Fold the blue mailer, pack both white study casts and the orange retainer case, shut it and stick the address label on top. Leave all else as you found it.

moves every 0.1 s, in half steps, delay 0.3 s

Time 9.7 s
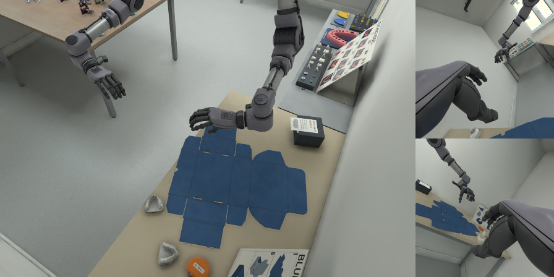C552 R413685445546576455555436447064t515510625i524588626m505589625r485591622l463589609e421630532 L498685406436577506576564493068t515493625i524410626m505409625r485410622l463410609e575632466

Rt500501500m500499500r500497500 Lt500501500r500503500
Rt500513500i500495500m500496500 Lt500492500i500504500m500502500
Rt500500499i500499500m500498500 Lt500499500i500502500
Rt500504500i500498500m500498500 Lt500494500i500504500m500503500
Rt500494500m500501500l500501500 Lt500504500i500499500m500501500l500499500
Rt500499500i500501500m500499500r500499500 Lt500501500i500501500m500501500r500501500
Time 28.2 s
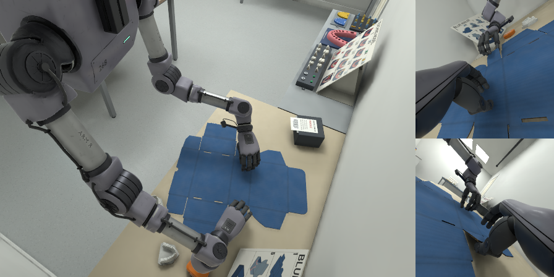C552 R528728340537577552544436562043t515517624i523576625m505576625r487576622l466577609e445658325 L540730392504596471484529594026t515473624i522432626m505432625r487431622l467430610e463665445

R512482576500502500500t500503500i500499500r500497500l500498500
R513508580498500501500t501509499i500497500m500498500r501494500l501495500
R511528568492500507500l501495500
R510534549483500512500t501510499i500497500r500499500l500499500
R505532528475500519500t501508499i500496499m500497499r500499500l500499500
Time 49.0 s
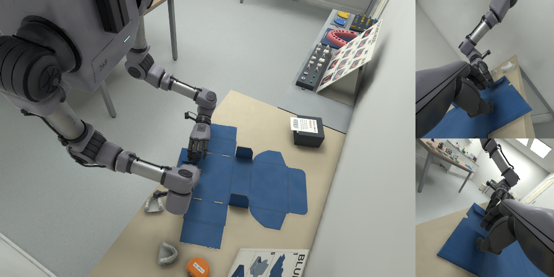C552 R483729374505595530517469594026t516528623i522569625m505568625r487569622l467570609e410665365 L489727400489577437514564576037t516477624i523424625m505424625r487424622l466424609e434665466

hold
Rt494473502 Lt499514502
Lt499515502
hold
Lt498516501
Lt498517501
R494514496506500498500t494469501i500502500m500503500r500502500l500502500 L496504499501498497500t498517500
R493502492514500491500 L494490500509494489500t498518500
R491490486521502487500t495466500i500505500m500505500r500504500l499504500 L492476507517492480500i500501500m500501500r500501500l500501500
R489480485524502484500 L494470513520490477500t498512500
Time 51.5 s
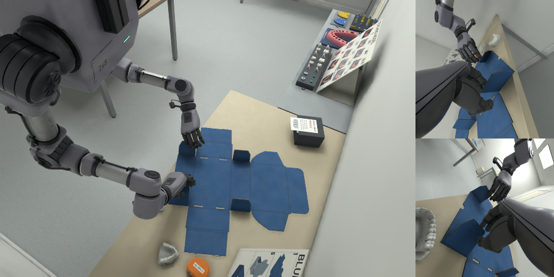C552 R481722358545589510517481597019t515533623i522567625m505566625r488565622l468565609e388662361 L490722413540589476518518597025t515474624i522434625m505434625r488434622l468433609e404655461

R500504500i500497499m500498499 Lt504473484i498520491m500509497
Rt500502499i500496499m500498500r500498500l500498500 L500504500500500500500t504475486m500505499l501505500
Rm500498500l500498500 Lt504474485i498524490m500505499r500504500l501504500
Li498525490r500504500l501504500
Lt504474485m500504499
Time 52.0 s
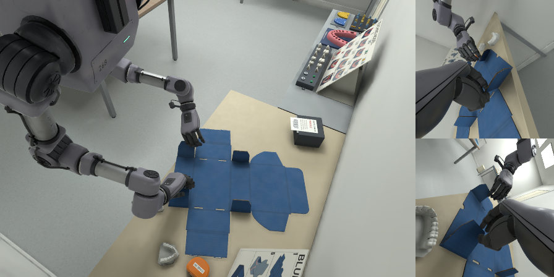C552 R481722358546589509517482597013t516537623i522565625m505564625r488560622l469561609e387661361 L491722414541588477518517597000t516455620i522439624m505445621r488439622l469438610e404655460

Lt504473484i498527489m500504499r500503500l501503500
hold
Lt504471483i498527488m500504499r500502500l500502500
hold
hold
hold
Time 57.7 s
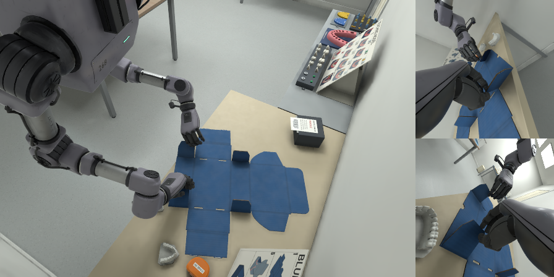C552 R481722358546589509517482597010t516538622i522564625m505562625r488559622l469560609e387662361 L491722413541588476517518597000t516456621i522441625m505450621r489446622l470445609e404655460

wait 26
Li498529485
hold
hold
hold
hold
hold
hold
hold
hold
hold
hold
hold
hold
hold
hold
hold
hold
hold
hold
Lt505473485i498530484
hold
hold
hold
hold
hold
hold
hold
R500500500 L500504500492500502500t502483492i498519492m500501499
R500498500 L500502500483500506500t500497499i500503499m500501500
R500496500 L501502502483500506500t500501500i500499500m500499500r500499500
R499496498 L499500496487500504500
R499496498t499493502i500500501m500501501r500504500l499504500 L494496489489496504500l500499500
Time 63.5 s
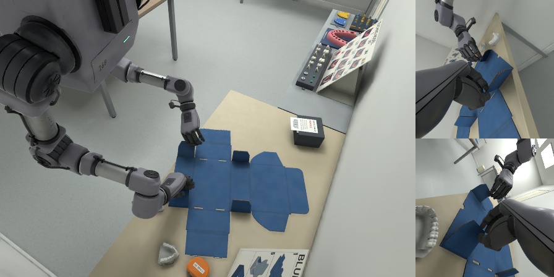C552 R481722358546589509517482597010t516538622i522564625m505562625r488559622l469560609e387661361 L491721413540588475517520596000t516456622i521441625m505450621r489446622l470445609e404655462

R500496500t499490502i500503501m500503500r499506500l499507500 L489496487489492506500m500499500r500499500l500498500
R500494500i500504501m500503500 L483496480489488506500t500503500i500497500m500497500r500496500l499496500
R500494500t500496501i500502500m500502500l499503500 L481498473491488505500t500504500r500497500
R499496496500498500500t500496500i500503500m500504500r500504500l499503500 L483504466491490505500t500509501i501494500m500491501r499493500l499494500
R499496492500496500500t500498500i500501500m500502500r500502500l500501500 L486512464491496505500t499510502i500495500m500487503r499491500l499493500
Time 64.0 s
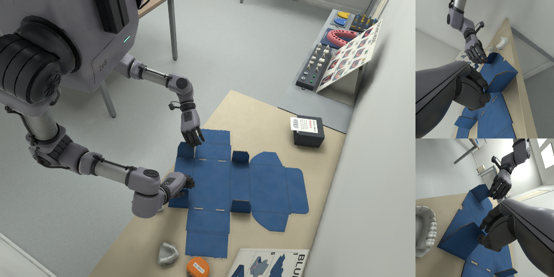C552 R481721358546589509517482597015t515533624i522563625m505563625r488562622l469563609e387661361 L490721412537586465513533594000t516458622i522440625m505449621r489445622l470444609e406655468

R504494480500492500500t500495500i500504500m500505500r500505500l499504500 L494510475492498502500t499509502i500497500m500486504l499493500
R507496468500488500500t500499500i500501500m500501500r500501500l500501500 Lm500493503l499495500
R507502462500486500500t500499500i500501500m500501500r500501500l500502500 Lt499503501i500501500m500499501
R505508463500490500500t500502500i500498500m500498500r500498500l500498500
R502514468500494500500t500503500m500499500r500497500
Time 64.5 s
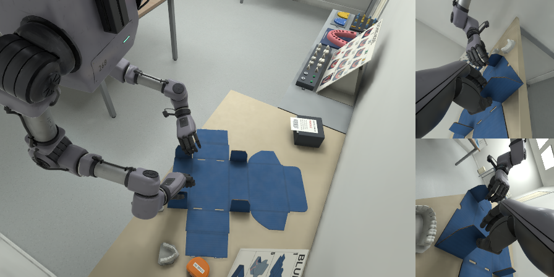C552 R481720356545589510514482597026t515527624i522567626m505567625r487567622l468568609e387662358 L486722404536584461505540591019t516468623i522433625m505436624r488435622l468436610e402654461

R498514475t501513497i499493498m500497499r500498500 Lt500501500
R500510485t500501500i500499500m500498500l500499500
Rt501507498i500495499m500498500
Rt500495502i500502501m500500501
Rt500496501
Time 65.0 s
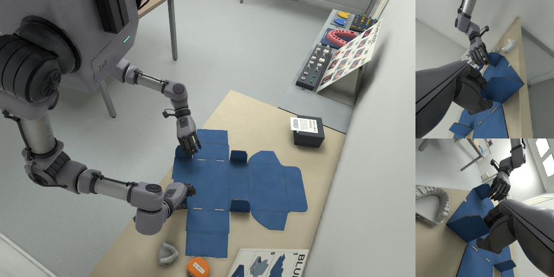C552 R482722348544589513507482598022t515529624i522565625m505567625r488566622l468567609e389663346 L486722404536584460505541591022t515471624i522434625m505435625r488434622l468433610e402654461

R498500501t500496501i500501500m500499500r500498500l500498500 L498500501498500501500t500499500m500501500r500502500l500502500
Rt500499500m500498500 L496500501490500503500t500497500
R496500499497498499500t500501500i500499500 L492502501487498506500t501489497i500505499m500502499r500503500l501503500
R496500499497496499500t500503500r500498500l500498500 L489502499497496503500t500498500i500502500m500502500
R495500497t501513497i500495499m500497499 L488500495510496499500t501496499
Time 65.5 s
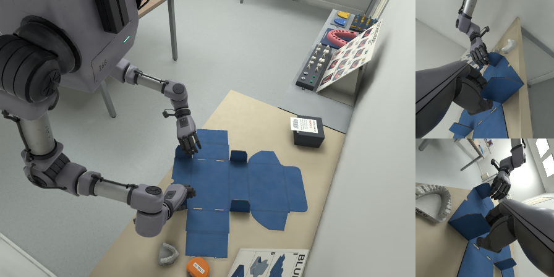C552 R482722347544589513507482598021t515529624i522564625m505566625r488566622l468567609e390663345 L486722404536584460505541591022t515472624i522434625m505435625r488434622l468434610e402654461

R497500497500498500500t500501500i500499500m500498500 L492498496511498496500t501486496i500506498m500504499
Rt500507498i500496499m500497499 L499500498t500502501i500501500m500501500
Rt499494502i500502501m500500501 Lt500496499i500503500m500502500
Rt499497501i500501500m500499500r500498500l500498500 Lt501488495i499507498m500505499r500503500l500502500
Rt500498500i500501500r500497500l501497500 Lt504471485i499516494m500509496
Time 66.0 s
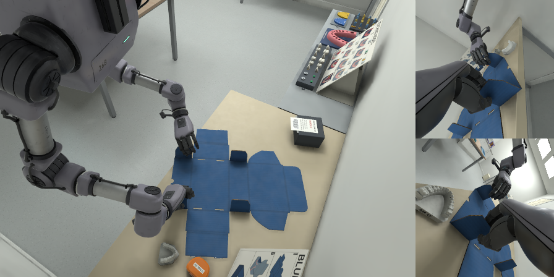C552 R481722347545589513505483598010t516537623i522561624m505562625r488563622l468564609e389663344 L484722403536585461503541591011t516464623i522438625m505438625r488437622l468436610e400653460

Rt501511497i500494499m500496499 L499500498t499509503i500497502m500500501r500501500
R502500499t500501500i500498500m500498500 Lt500504502i500499501m500501500r500503500l501503500
Rt501507498i500498499m500498499 Lt502493497i500506498m500505498r500504500l501504500
Rt500494502i500502501m500501501 Lt503480492i499511496m500507498r500501500l500500499
Rt500503500i500498500m500499500r500497500l500498500 Lt499507502i500498501m500499501r500501500l500501500
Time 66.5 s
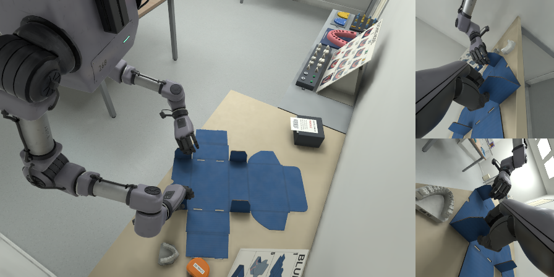C552 R481722347545588513505483598013t515534624i522562625m505561625r488561622l469562609e389663344 L484722403537585461503540591000t515455620i521443623m505440624r488439622l469438609e400653459

R499500498t502516494i499491497m500495498 Lt500497500i500502500m500502500r500503500l501502500
Rt500499501i500500501m500498500l501497500 L499500498t502483492i499510496m500506497
R499500498i500499501m500501500r500495500l501495500 Lt505466480i499518491m500510495
R499500498t501508497i500496499m500497499r500497500l501497500 L499500498t506467480i499518491m500511495
R499500498t503528486i499485493m500491496r500497500l501497500 Li498520490m500512494r500501500l500502500
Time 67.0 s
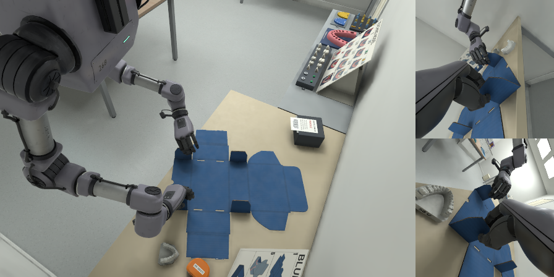C552 R481722347545588513505483598002t516541623i521557624m505558625r488558622l469560609e389663344 L484722403537585461503540591002t515460623i521443624m505441625r488442622l469441609e400653459

Rt506540475i498480489m500487494r500498500 Lm500513494
Rt506535478 Lt506469481i498521490m500514493r500502500l500502500
Rt506533480m500487494
Ri498480490 Lt507469481l500501500
hold
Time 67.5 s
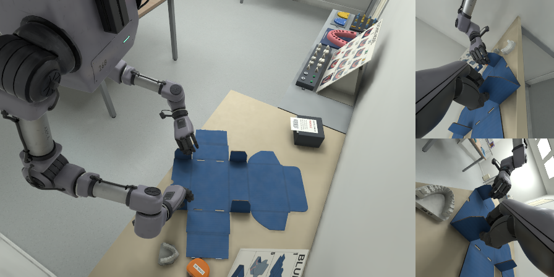C552 R481722346545588513505483598000t515544622i521555624m505558625r489554622l470555609e389663343 L484722403537585461503540591000t514455621i521444624m505442625r489446622l470444609e400653458

Rt507532480m500486493 L502500499
R502498506500502500500 L508498504500502500500
R502496512500506500500 L514496510500504500500
R500498521500508500500 L519496519503506497500
R500498525500510500500 L519498521507508496500
R500500527500512500500 L522500522509510495500
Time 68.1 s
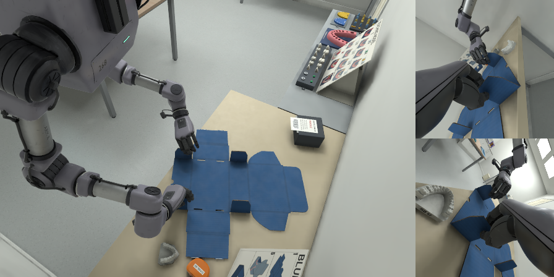C552 R481722347545588513506483598000t514545621i521555624m505558625r489553622l470555609e389663344 L484722403536585461504540591000t514454621i521444624m505442625r489447622l470446609e400653459

R501500529500512500500 L524500524511512494500
R502500531500512500500 L526500527511512494500
R502498531500512500500 L525500526511512494500
R501500529500512500500 L524500524511512494500
R500500527500512500500t507531481 L523500520511510494500
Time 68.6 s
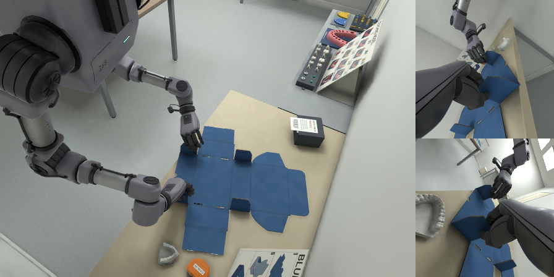C552 R481722353546589509515483597000t515545621i521555624m505558625r489553622l470555609e387662354 L490722409536586464513534593000t514454621i521444624m505442625r489447622l470446609e406656465

R501502523500510500500 L520502517511508494500t507470482i498522489m500515493
R500502519500508500500 L516502516510508497500
R501502510 L509502510506504498500
hold
hold
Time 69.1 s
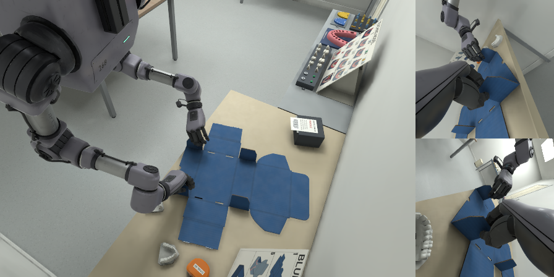C552 R481722360546589505524483596000t515544621i521555624m505558625r489553622l470555609e387660366 L495722414537587468523525594000t514455621i521444624m505442625r489447622l470446609e412658469

hold
R508498498502498514500 L507498496507504510500
R517496494505494528500 L517498493516506522500
R529494491507494535500 L526496490518506530500
R527494491508494537500 L527496491519506532500
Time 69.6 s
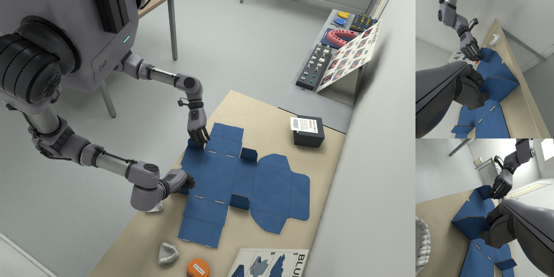C552 R482722361546589504525483595000t515544622i521555624m505557624r489553622l470555609e387660368 L496722416536588470525522594000t515455621i521445624m505442625r489447622l470446609e413658470

R521496493508494537500 L522498495515506535500
R523496493507494535500 L523500493514504536500
R527500493507494535500 L527502493514504536500
R529502493505494536500 L529506493513506534500
R535508491502496527500 L535512491510504524500
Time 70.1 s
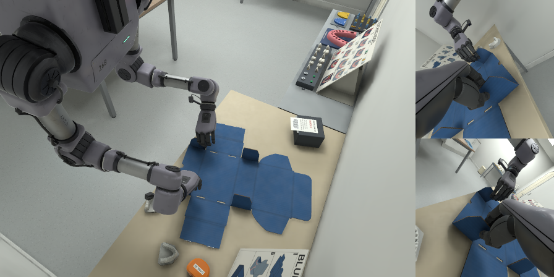C552 R486722360517598512525484596000t515544622i521555624m505557624r489553622l470555609e403664365 L500722414510598481525516596000t515455621i521444624m505443625r489447622l470446609e426664461

R539516490499498515500t507531482i498478489 L537520490508502512500
R537526490496500506500 L535532491508500504500
R533536491494500502500 L531542492506500500500
R527544493494500502500t506529483i498477488m500486493 L525548494506500498500t507472483i498524487m500515491
R519548494494500502500t505529483m500485492r500494497 L518550498506500498500
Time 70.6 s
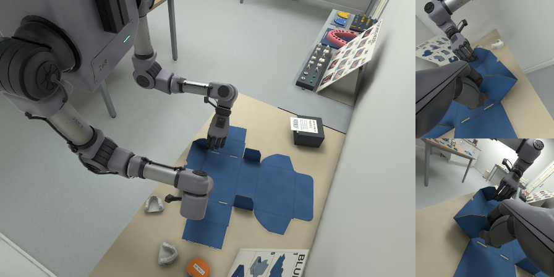C552 R494723358495599514525487596000t516545621i521556624m505557624r489553622l470555609e421665359 L508723412489599490525513596000t515454621i521444624m505442625r489447622l470446609e444666454

R508536498 L507538502506500498500t507474485i498524488m500518490r500504498
Rt505529483m500486492r501490495
Rr501489495 Li498523489m500517491r501510496
L490510503
hold
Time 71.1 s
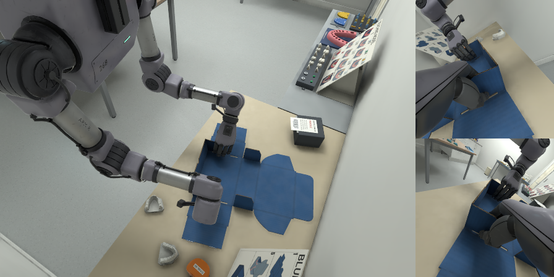C552 R501730356493599511525491597000t517545622i521556624m505556625r488556623l470555609e430665356 L515731410488599494525509596000t514454620i521444624m505441626r488441624l470446609e453666450

hold
L496500501500500500500
hold
hold
L496504501
L498500501500500500500
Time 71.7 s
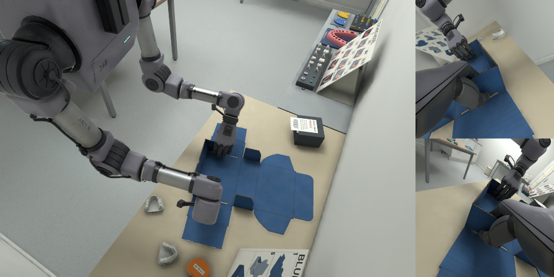C552 R501730356493599511524491597000t517544622i521555624m505555624r489555622l470555609e430665356 L515730410488599494525508596000t515454621i521444624m505442626r488442624l470446609e453666449

hold
Rt504530483i498479489m500488493
hold
R493514504t503526486i499482491m500490494r501492496 Lt506476487i498519491m500513493r501507497
Rt501511495i499492497m500496498r500497499 L494506502499500496500t503489496i499508497m500506498r500503499
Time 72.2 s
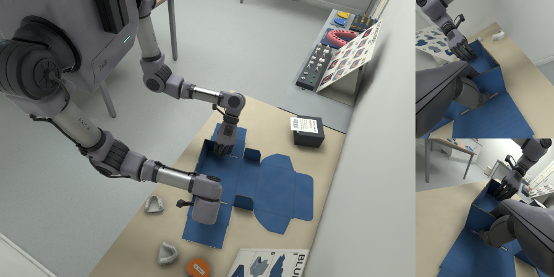C552 R500729356493599511524491597000t517544622i521555624m505555624r489554622l470555609e430665356 L515730410487599495525509596000t515455621i521444624m505442625r488443624l470446609e454666449

R493512504t501500500i500501500m500501500r500501500 L492510502498500494500t500501500i500499500m500499500r500499500
Rt500499500l500501500 L491510505l500499500
R493508504i500501500m500501500r500501500 Li500499500r500500499
Ri500501500m500501500r500501500l500502500 Lt500500499m500499500r500499500l500498500
Rt500498500i500501500m500502500r500502500l499503500 L502502499t500501500i500499500m500498500r500498500l500498500
R510494497501502497500t499491502i501507501m500506501r499508499l498509500 L511494496497498499500t500506501i500495500m500494500r500495500l499495500
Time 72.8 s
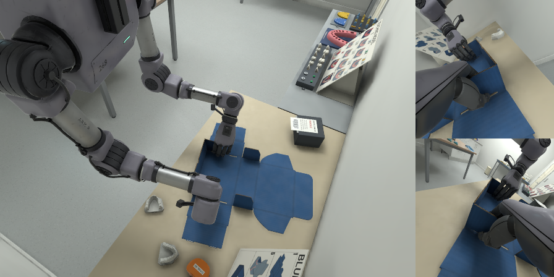C552 R500731356493599511525491597000t517541622i521557624m505557624r488556623l470555609e430665356 L514731411489599494525509596000t515457622i521442625m505441626r488442624l470445609e453666450

R521486493505504496500t499493502i500503501m500502501r500505499l499505500 L522486495494496500500i500498500m500496500r500497499
R530480490507504496500t499491502i501506501m500505501r499506499l499507500 L530478497491496499500t500509502i500495500m500495500r499494499l498492500
R534478493509504495500t499496501i500502500m500501500r500501500l500502500 L532476500489496499500t500507502i500498501m500499500r500497499l499495500
R533474512516504491500t499494500i500505500m500505500r500504500l499504500 L526478508487494500500t500510502i501494501m500497500r500495499l499493500
R533470538525504486500t500498500i500501500m500501500r500500501l500500499 L523478518484492501500t500505501i500497500m500501500r500500499l500498500
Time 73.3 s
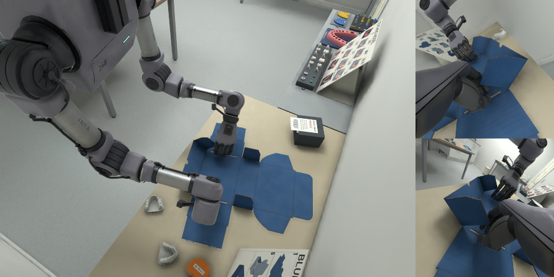C552 R502729355495599513526489596011t516535624i522562625m505561625r488562622l469562609e430665355 L516730410489599491524511596008t515461622i522440625m505436625r488438623l469440609e454666451

R527470565530504482500t500496500i500503500m500504500r500503500l499503500 L517478532481490500500t500507501i500495500m500497500r500497499l499496500
R521474584529504480500t500496500i500503500m500503500r500503500l499503500 L516478543479488499500t500502500i500499500m500499500r500500499l500499500
R511484566520504485500i500502500 L512480551477486499500t500505500i500496500m500496500r500497500l499496500
R503494530510502493500 L510480556473486500500t500501500i500499500m500499500r500499500l500499500
Rr500501500l500501500 L509478560470484499500t500504500i500496500m500496500r500496500l499496500
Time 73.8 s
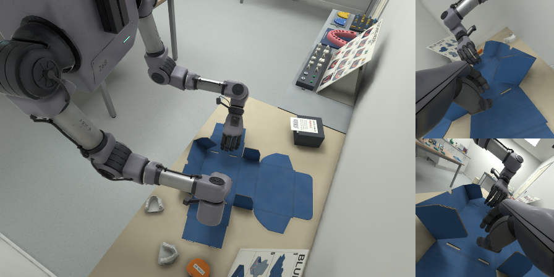C552 R511722364506595531527469591021t515529624i522566625m505565625r488565622l468566609e433664354 L523723414491597477518524595023t515472624i522433625m505434625r487433622l468433609e458666460

L509480562470484499500t500501500i500499500m500499500r500499500l500499500
L507480567470484499500t500505500i500496500m500496500r500496500l499496500
L507480567470484499500t500501500i500499500m500499500r500499500l500499500
R500500500 L506482563472484498500t500504500i500496500m500496500r500496500l499496500
L506484559472484498500t500501500i500499500m500499500r500499500l500499500
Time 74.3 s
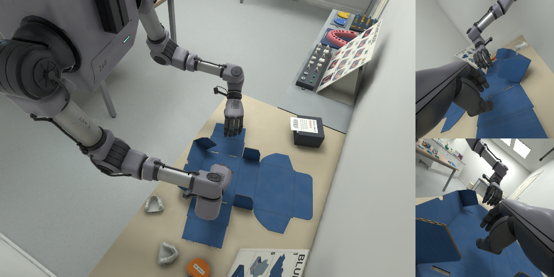C552 R512720371511592537526461588026t515526624i522567625m505567625r487568622l467569609e431664357 L525718428496589454506546589030t515475624i523430625m505430625r487430621l467429609e457661484

L505488542481488500500t500504500i500496500m500496500r500496500l499496500
L504492524489494499500t500507500i501494500m500494500r499493500l499494500
Lt500509500i501491500m500491500r499491500l498492500
L498500501498500501500
hold
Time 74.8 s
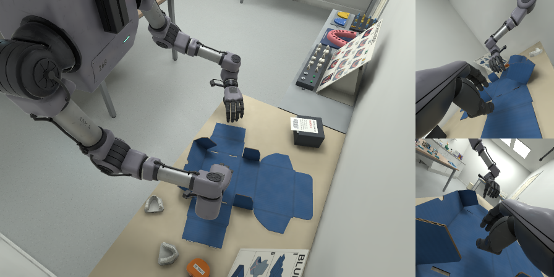C552 R512720371511592537526461588026t515526624i522567625m505567625r487568622l467569609e431664357 L527713441504578437496563577038t515480624i523426625m505426625r487426621l466425609e458652501

Li500499500m500499500l500499500
L500504500
R503514503498498501500 L507526510
R506530506498496501500 L516554522500498500500
R508542506496496501500 L516562524
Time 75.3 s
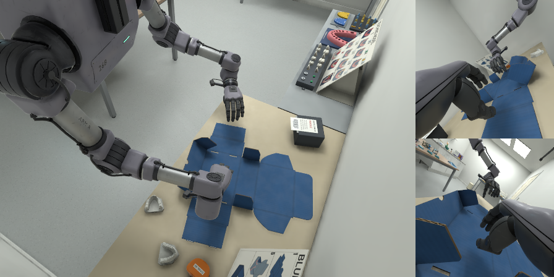C552 R512720371511592537526461588026t515526624i522567625m505567625r487568622l467569609e431664357 L527713442504577436496564577054t514488624i524418625m505418625r486418621l465418609e459652501

R505550503494498502500 L512556519501498502500
R500546500492500502500 L506540511
R500534500 L501530504
R498522501 L499518496
Rt498494502 L497506490
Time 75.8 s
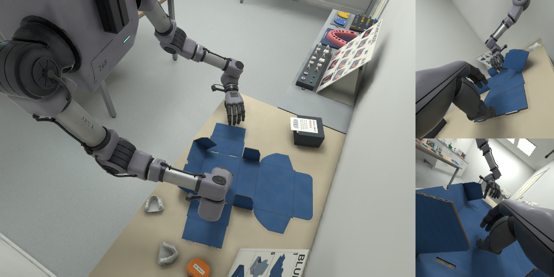C552 R513730372509593534525465590026t515526624i522567625m505567625r487568622l467569609e435663356 L530725446504576436494565576054t514488624i524418625m505418625r486418621l465418609e466654494

R495516510500500500500t497491503 L494502487t500504501
Rt496490503 L493502483
Rt496489503 L492504482t501503501
Rt496488503 L492506482t502502500
Rt495487503 L493504483
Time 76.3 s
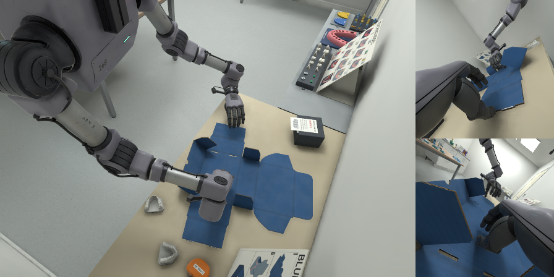C552 R513731371509595531525468591020t517532622i522567625m505567625r487568622l467569609e436663356 L530727445504577437494564577054t514488624i524418625m505418625r486418621l465418609e468655492

Rt495487503 L493500485t503499500
Rt494486503 L493484485
Rt494485503 L493462483t504495501
Rt493484503 L491446480t505491501
R496518506t493482503 L489444472t506487501
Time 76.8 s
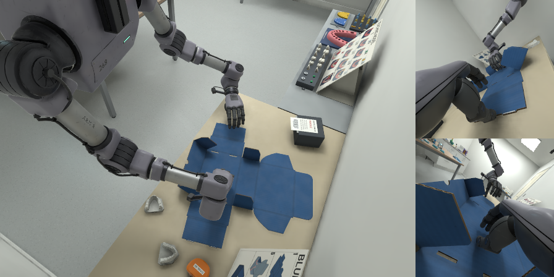C552 R513731371509595531525468591022t517531623i522567625m505567625r487568622l467569609e436663357 L530726443505578438494562578060t513494624i524418625m505418625r486418621l465418609e466655492

Rt493482503 L487450460t507484501
Rt492482502 L485456452t507482501
Rt492481502 L487472458t508479500
Lt509476500
Rt491481501 Lt509476499
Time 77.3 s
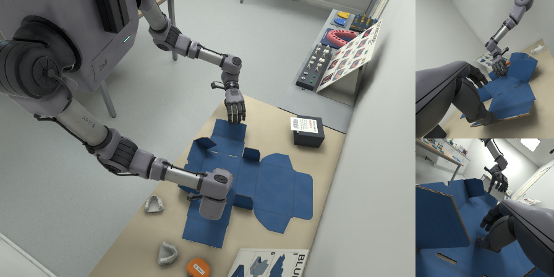C552 R513730371508595531525468591023t517529624i522567625m505567625r487568622l467569609e436663357 L529714438505578438495562578067t512500624i524418625m505418625r486418621l465418609e459654498

Lt507482499
Rt490480501 Lt504495500
Rt490478501 Lt501504501
L497502503t500509502
Rt490477501 L505506534t499513502
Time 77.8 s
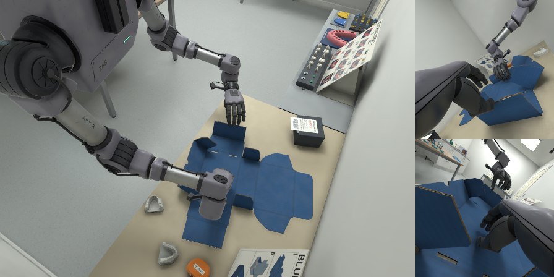C552 R513730371508595531525468591022t516530624i522567625m505567625r487568622l467569609e436663357 L527711434504578437495563577038t519471622i524418625m505418625r486418621l465418609e457654498

L514514571t498515502
Rt490476501 L516546577t498516502
L515574552t497508500
Rt491476501 L500574500
L490552461
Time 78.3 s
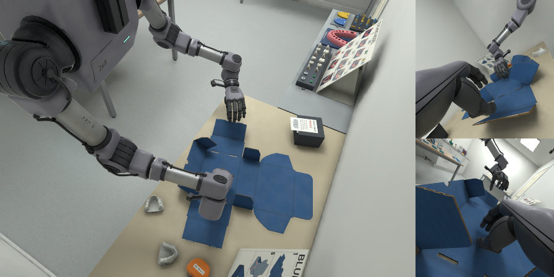C552 R513730371508595531525468591023t515530624i522567625m505567625r487568622l467569609e436663357 L529713443504577436494564577050t518483624i524418625m505418625r486418621l465418609e459652500

L482526437t499500500
Rt491475501 L481502428
L482474438502506499500
L485454452500514500500
Rt491474501 L486450469500522500500t500499500
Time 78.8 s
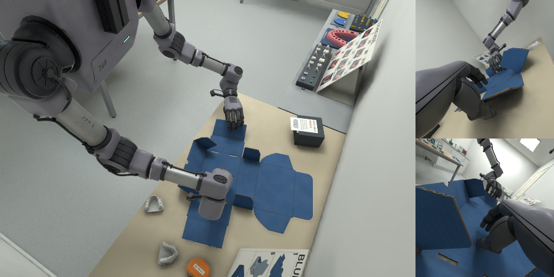C552 R513730372508595531526468591023t515529623i522567625m505567625r487568622l467569609e436663357 L528727438504576436494564576056t515489624i524418625m505418625r486418621l465418609e465656490

L486458477500528500500
Rt491474501 L485454473498528501500t501497500
L485446461498522501500t501496500
L484446451t502496500
L485452446500504500500t502495500
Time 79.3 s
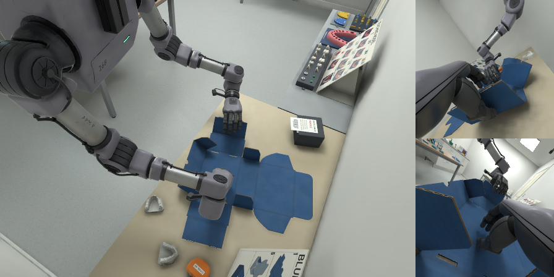C552 R513730372508595531526467591024t515528623i522567625m505567625r487568622l467569609e436663357 L524716428494577437507564577058t514491624i524418625m505418625r486418621l465418609e461658488

L488470462
Rt491474501 L493484479t502495500
Rt491473501 L498496492498500501500
L499500498
hold
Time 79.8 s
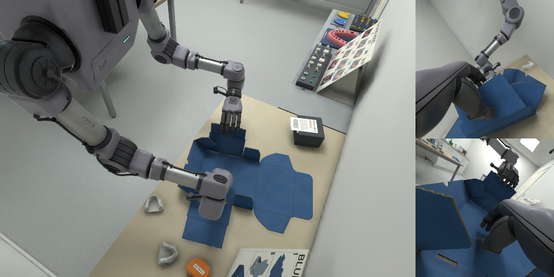C552 R513730372508595531526467591024t515528623i522567625m505567625r487568622l467569609e436663357 L520705417489577437513564576055t515489624i524418625m505418625r486418621l465418609e458660485

hold
L502472508t500499500
L506446517
L510436530
R497518497t490471500i500502500m500502500r500501500l500501500 L508444531i500502500m500502500r500502500l500501500
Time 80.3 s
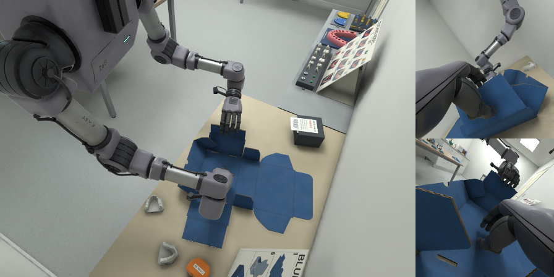C552 R513730372508595532526467591025t515528624i522567625m505567625r487568622l467569609e436663357 L520705417489577437513564576054t516487624i524418625m505418625r486418621l465418609e458660485

R498494486503502497500 L504470501506500500500t500497500m500501500r500504500l501504500
R497470472505506496500t491469499i500503500m500503500r500503500l499503500 L498500461514502498500t500492500i500504500m500502500r500505500l501505500
R486464450511510494500t495475498i500503500m500503500r500503500l499503500 L495518432520502496500t500491499i500504499m500502499
R478470444515512493500t504488498m500504500r500505500l499505500 L496520434522502495500t499500500i500501500m500502500r500501500l500501500
R470480447518514492500t508520501i500494499m500499499 L497518438522502495500t499500500i500503500m500504500r500503500l501502500
